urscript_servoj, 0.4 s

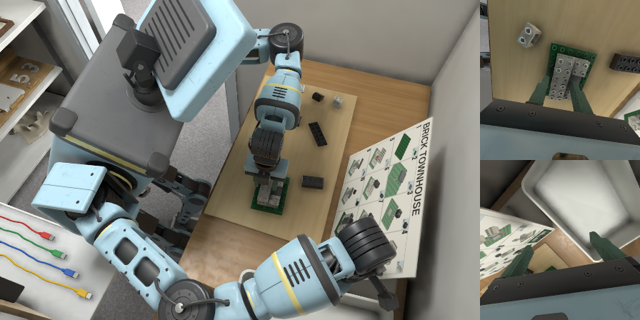R joints 133 34 -83 69 93 -106 67, 620 -268 213, -1 -1 -100, -52 -85 1, 110. L joints 128 14 -98 109 -87 82 3, 413 -1 62, 0 0 -100, 100 -2 0, 42. Torso joints 329. Base. Camera 490 -487 986, -16 51 -85, 97 23 -4
servoj([2.3155, 0.5956, -1.4409, 1.1999, 1.6247, -1.8511, 1.1727]) # right
rq_move(0) # right
servoj([2.2355, 0.2486, -1.7071, 1.9039, -1.5149, 1.4337, 0.0517]) # left
rq_move(158) # left
set_torso([0.329])
set_base([0.000, 0.000, 0.0000])

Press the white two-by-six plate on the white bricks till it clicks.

servoj([2.2397, 0.2473, -1.7021, 1.9007, -1.5054, 1.4415, 0.0488]) # left
